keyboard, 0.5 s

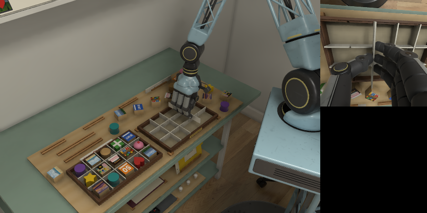R 128 912 1100, -3 99 -12, -70 -10 -71, 0, tips 0 -11 175, 30 9 178, 0 9 177, -30 9 178. Base. Camera 987, 1 63 78, 100 -2 0

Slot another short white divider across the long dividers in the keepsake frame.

> f2 w1
